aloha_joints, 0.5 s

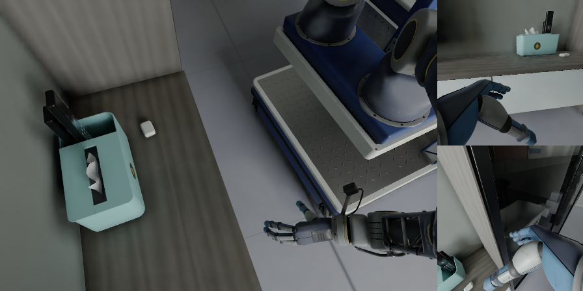R joints 36 -23 4 133 30 23 36, 547 -261 802, 65 38 -65, 35 -92 -19, 81, tips 13 -10 103, 18 89 104, 3 90 105, -11 90 102. L joints 47 65 -5 129 -77 -69 42, 522 243 360, 18 -72 -67, -98 -14 -11, 81, tips 12 10 103, 18 -89 104, 3 -95 104, -11 -90 103. Torso joints 124. Camera 734 331 1041, -19 -42 -88, -91 42 -1
[0.821, 1.133, -0.088, 2.257, -1.352, -1.204, 0.735, 1.00, 0.012, 0.010, 0.103, 0.018, -0.089, 0.104, 0.003, -0.095, 0.104, -0.011, -0.090, 0.103, 0.622, -0.406, 0.070, 2.322, 0.527, 0.400, 0.630, 1.00, 0.013, -0.010, 0.103, 0.018, 0.089, 0.104, 0.003, 0.090, 0.105, -0.011, 0.090, 0.102, 0.124]

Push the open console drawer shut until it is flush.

[0.862, 1.112, -0.151, 2.324, -1.423, -1.247, 0.692, 1.00, 0.012, 0.010, 0.104, 0.017, -0.089, 0.105, 0.004, -0.090, 0.105, -0.011, -0.090, 0.103, 0.624, -0.407, 0.071, 2.319, 0.525, 0.403, 0.632, 1.00, 0.013, -0.010, 0.103, 0.018, 0.089, 0.104, 0.003, 0.090, 0.105, -0.011, 0.090, 0.102, 0.123]
